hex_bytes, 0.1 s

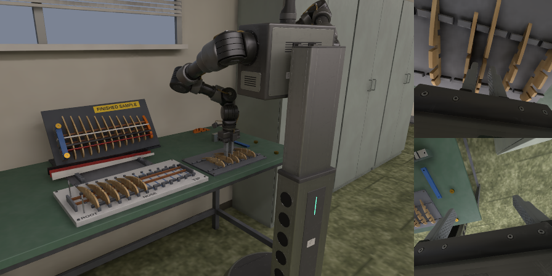R 415 244 1857, 0 100 0, 78 0 63, 110. L 108 522 1434, 0 100 0, 77 0 64, 21. Base. Camera 1383, 0 29 96, 100 0 0

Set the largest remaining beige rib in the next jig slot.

800800800800800800000800800800800800800CEA800800800
